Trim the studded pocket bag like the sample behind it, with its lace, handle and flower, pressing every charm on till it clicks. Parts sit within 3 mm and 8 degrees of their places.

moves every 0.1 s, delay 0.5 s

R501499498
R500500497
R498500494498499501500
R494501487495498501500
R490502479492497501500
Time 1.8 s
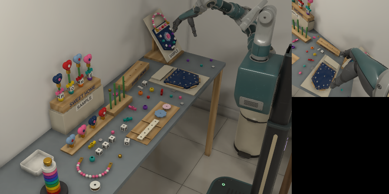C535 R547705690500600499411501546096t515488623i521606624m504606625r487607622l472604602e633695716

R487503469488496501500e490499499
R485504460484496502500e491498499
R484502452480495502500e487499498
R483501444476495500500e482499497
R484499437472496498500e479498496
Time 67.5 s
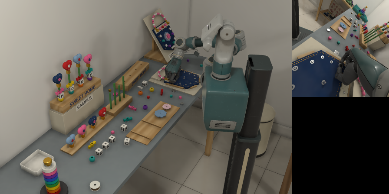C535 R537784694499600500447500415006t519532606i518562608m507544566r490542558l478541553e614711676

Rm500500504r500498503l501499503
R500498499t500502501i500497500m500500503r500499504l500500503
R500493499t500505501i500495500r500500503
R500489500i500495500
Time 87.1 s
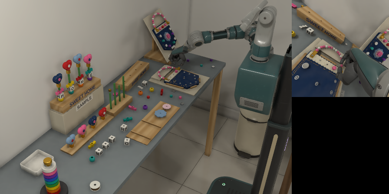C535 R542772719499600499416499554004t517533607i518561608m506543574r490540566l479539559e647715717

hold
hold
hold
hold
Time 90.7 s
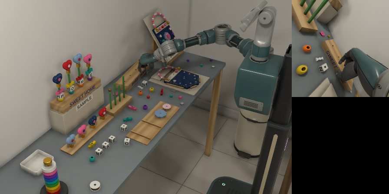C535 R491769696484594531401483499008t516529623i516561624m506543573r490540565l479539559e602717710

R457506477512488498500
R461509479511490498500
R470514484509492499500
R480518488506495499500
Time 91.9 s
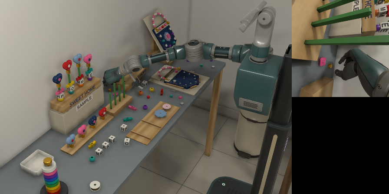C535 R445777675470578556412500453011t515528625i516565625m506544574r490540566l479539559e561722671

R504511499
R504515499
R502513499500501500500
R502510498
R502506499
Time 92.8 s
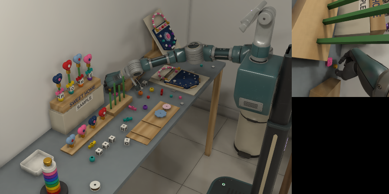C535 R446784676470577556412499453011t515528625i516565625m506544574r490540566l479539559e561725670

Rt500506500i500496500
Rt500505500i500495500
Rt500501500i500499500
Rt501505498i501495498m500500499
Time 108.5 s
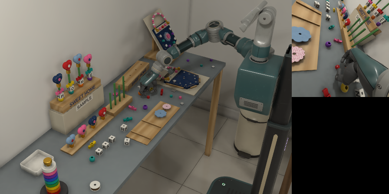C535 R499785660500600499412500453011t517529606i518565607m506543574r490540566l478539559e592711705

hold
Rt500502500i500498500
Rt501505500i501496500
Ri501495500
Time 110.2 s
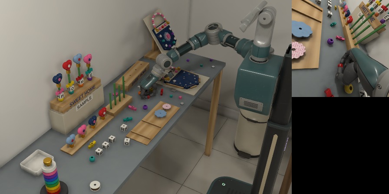C535 R499790660500600499412500452004t518533606i518560607m506543571r490540563l479539556e592714705

R508474509500505500500
R515475519500509500500
R522480528500514500500e530482515
R526487534500517500500
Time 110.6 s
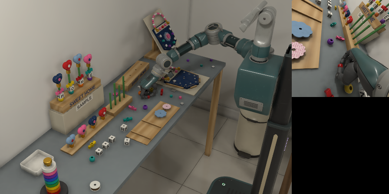C535 R500789660500600499412500452004t518533606i518560608m507544567r490541560l479540554e592713705

R527492536500518500500
R528497537500518499500
R528499537501518499500r499501500
R528500536501518500500e535499509
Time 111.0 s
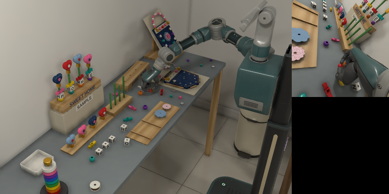C535 R503779665500600499409499459004t518533606i518560608m507543567r491541560l479540553e597707708

R528500536500519500500
R527500536500518500500
R526500536500518499500
R524501533501516499500
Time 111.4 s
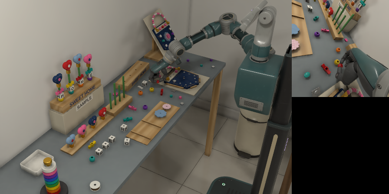C535 R514775680500600499401499484004t518533606i518560608m507543567r491541560l479540553e613703714

R521502528501514500500
R518504523500512500500e517502500
R514506518500509500500
R508507511501505500500
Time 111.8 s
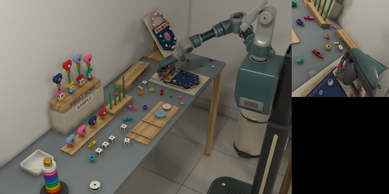C535 R526776696499600499401499511004t518533606i518560608m507543567r490542560l479540553e628704717

R505507504501503500500
R502505500
hold
hold
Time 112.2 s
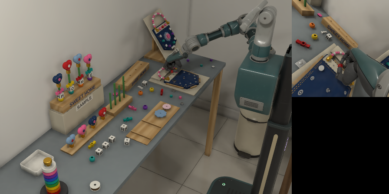C535 R536777709500600499405500532004t518533606i518560608m507543567r490542560l479540553e638705717

hold
R499502499500500499500
R498505499
R499507498
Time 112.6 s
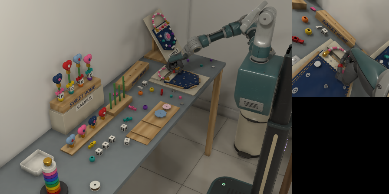C535 R538779712499600500407499537004t518533606i518560608m507543567r490542560l479540553e640706717

R500506498
R501504498
R501502499
R500501499
hold
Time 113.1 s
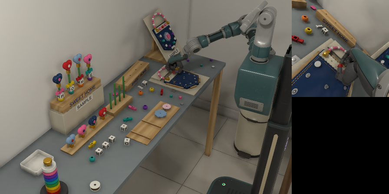C535 R537781712500600500407500537004t518533606i518560608m507543567r490542560l479540553e639706717

hold
Ri501496498
Rr500500499
Rt500501500i500499500r500500499
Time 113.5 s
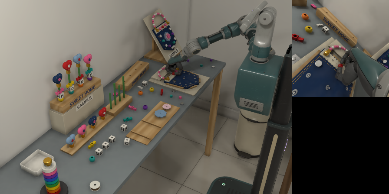C535 R537783712500600500407500537004t518533606i518560608m507543567r490542560l479540553e639707717

R501500498t500499500i500501500r500500501
Rt500498500i500502500r500500501
Rt500497500i500502500
R500499499t500497500i499503500
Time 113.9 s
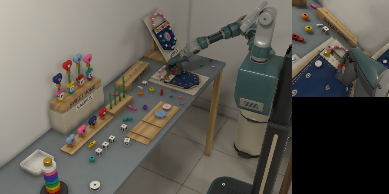C535 R537783712500600500407500537004t518533606i518560608m507543567r490542560l479540553e639707717

Ri499503500m500500503r500500502l500500502
Rm500500505l500500503
Rm500500505r500500502l500500503
Rt500500501m500500504r500500502l500500503
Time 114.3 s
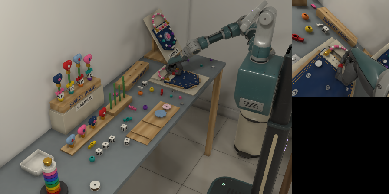C535 R537783712500600500407500537006t518532606i518561607m507543567r490541560l479540553e639707717

R501497499t499502501i500497500m500500503r500499504l500499504
R501491499t500505500i501495500
R501486500t500505500
R501490500i501495500
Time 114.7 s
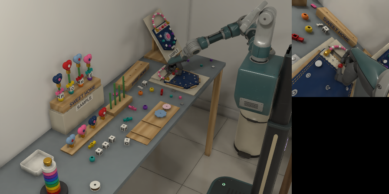C535 R537783712500600500407500537010t518529606i518565608m507543570r490541561l479540555e639707717

R501497500i500496500
R501503499t500501500
R500505499t500502500
R500509499
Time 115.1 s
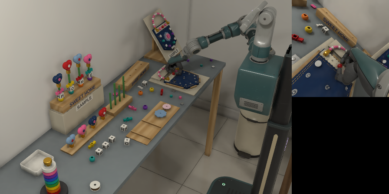C535 R537782712500600500407500537007t517531606i518563608m507543574r490540565l478539560e639707717

R501512499t500502498i501496498m500500499r500500499l501500499
R502515498m500500497r500500498l501500497
R502518499r500500497
R502518499m500500498
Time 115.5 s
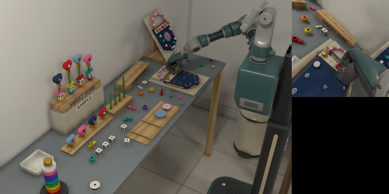C535 R538780713500600500407500537001t518534607i518558608m507543574r490540566l478539560e640707717

hold
hold
R502507499t500501501i500497501
R502499498t500500501i500499500e502495500
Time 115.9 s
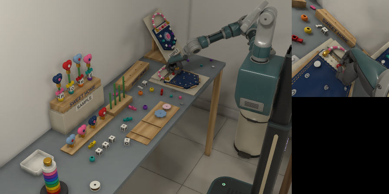C535 R537781713499600500407499537000t518535605i519557606m507543574r490540565l479539559e639707717

R502493491500502498500t500499500i500501500
R503490480500504500500t500497501i500502500
R506491464500507500500t500494501i499507501m500500501r500500501l500500501
R508495452500510500500m500500502r500500502l500500502
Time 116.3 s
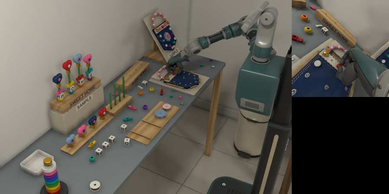C535 R537782713498600500407498537001t518535604i519558605m507543571r490540563l479539557e639708717

R507498446500512500500t500496501i499505501m500500503
R507499445501512500500r500500502e469498498
R508500444500512499500l500500501
R507500444500512500500i500501501
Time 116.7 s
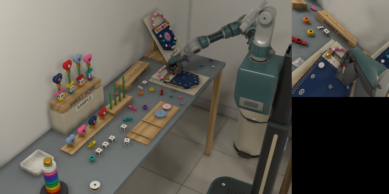C535 R538780707500600499409500541003t518533605i519559606m507543571r490540563l479539557e639706717

R508501445500513500500
R508500446500513500500e446505484
R507501448500512499500e444506479
R506502452500510499500e447507476
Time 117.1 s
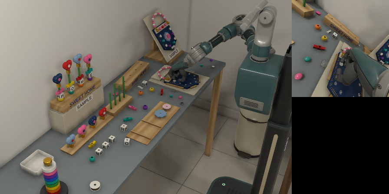C535 R541779685500600500417500555011t518528606i518565607m507543574r490540565l479539559e631707717

R506504459500509499500
R505505468500507500500
R503507480500504500500
R502509490500502500500
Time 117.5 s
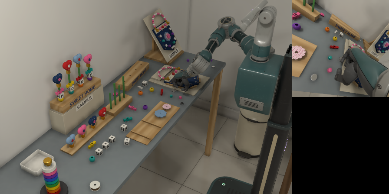C535 R543779662500600500428500570012t518528606i518566608m507543574r490540566l479539560e610708713

R501507496
hold
hold
hold
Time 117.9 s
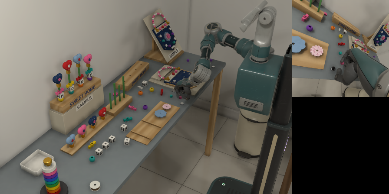C535 R545781646500600500437500578012t518528606i518566608m507543574r490540566l479539560e590712704

R500505498
R499511498500501500500
R500514498
R500513499
R500510499
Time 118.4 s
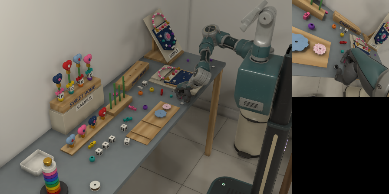C535 R545783645500600500438500578012t518528606i518566608m507543574r490540566l479539560e587715702

R501507499
hold
hold
hold
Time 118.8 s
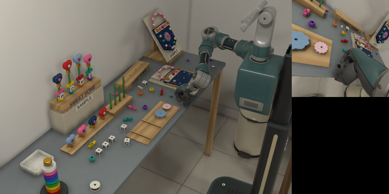C535 R545788645500600499439501579012t518528606i518566608m507543574r490540566l479539560e587718701

R500500499t500505500i500495500
hold
Ri501495500
Rt500499500i500499500
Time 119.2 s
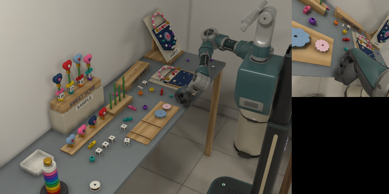C535 R545790645500600500438500579012t518528606i518566608m507543574r490540566l479539560e587720701

Rt500500499i501497498m500500499l500500499
Rt500503498i500495497m500500497r500500497l501500497
Rt500505497i501495497
Rm500500497r500500497l501501497
Rt500505498i501494498m500500497r500500497l501500498
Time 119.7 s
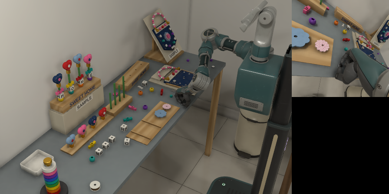C535 R545790645500600500439500579006t518532606i518562608m507543574r490540566l479539560e587720701

Rm500500497r500500497l500500498
Ri501493497m500500497r500500497l500500498
Rm500500497r500500497l500500498
R500496499
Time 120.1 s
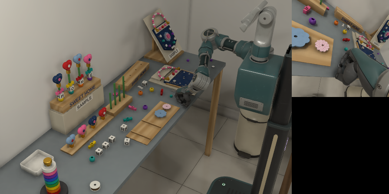C535 R545790645500600500439500579005t518532605i518561607m507543571r490540563l479539557e587720701

R500490499m500500497r500501498l500501498e500491501
R501482503500501500500
R502475509500502500500
R503474521500506500500m500501499r499501499l500501499
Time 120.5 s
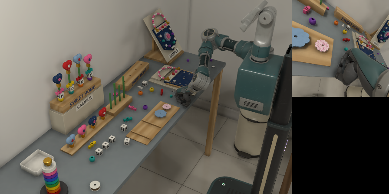C535 R545790645500600500439500579005t518532606i518561608m507543568r490540560l479540554e587720701

R504477535500510500500
R506484546500513500500e538486523
R507491552501514500500m500501499r500502499e542489522
R507496554501515500500e543495519
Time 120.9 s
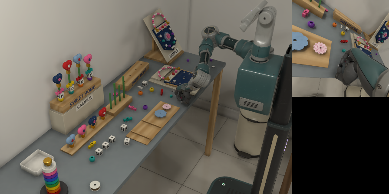C535 R545785646500600499439501579005t518532606i518561608m507543564r491541557l479541552e587717702

R506499555500515500500
R506500555500515500500
R507500556501515500500
R506499555501515500500
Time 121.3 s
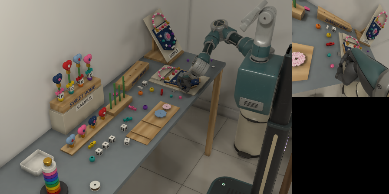C535 R547777662500600499452501588006t518532606i518561608m507544563r490541557l478541551e599711709

R506499553500515500500
R506501548500514500500
R505502542501512500500
R504503535501510500500
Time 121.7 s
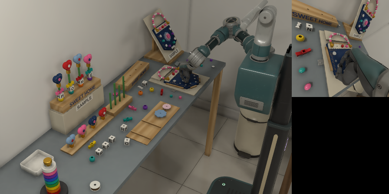C535 R550776686500600499472501596006t518532606i518561608m507545563r490543556l478541551e617709715

R503505528501508500500
R503507520501505500500
R502508510501503500500e500496501
R501507503e497496500
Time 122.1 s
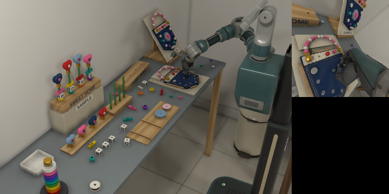C535 R553777708500600499493501600006t518532606i518561608m507545563r490543556l478541551e629710717

Re499498500
hold
hold
hold
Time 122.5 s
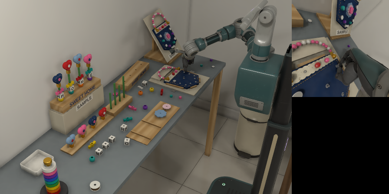C535 R555779719500600499503501600006t518532606i518561608m507545563r490543556l478541551e632711717

R500503498500500501500
R500507498
R501507498
R500506499
R500504499
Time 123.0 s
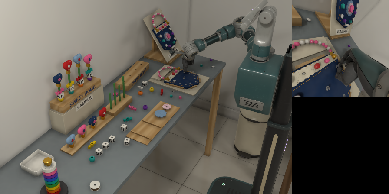C535 R555781720500600500503500600006t518532606i518561608m507545563r490543556l478541551e632710717

R500503499
hold
hold
Rt501503499i501495498
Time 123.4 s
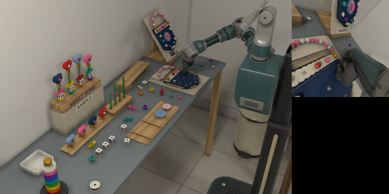C535 R555783720499600500504500600006t518532606i518561608m507545563r490543556l478541551e632711717

Rt500501499i500498499
Rt500499500i500501500
Rt500498500
R501499499t500497500i500502500
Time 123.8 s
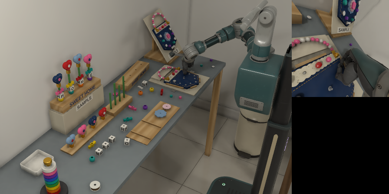C535 R555784720499600500503500600006t518532606i518561608m507545563r490543556l478541551e631711717

Rt500497501i500503500
Rt500498500
Rm500499505r500499502l501498502
Rm500499506r500498506l501498506
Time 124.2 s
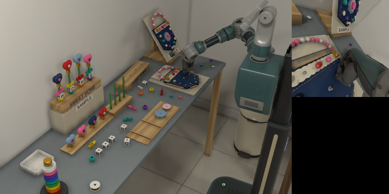C535 R554785720499600500503500600007t518532606i518562608m507545563r490543556l478541551e631711717

Rm500500506r500499504
R500498499t499502501i500497500m499499508r500499507l500499506
R501493498t499504501i500495500
R501488498i501495500r500499504
R501491499t500503500i500494500
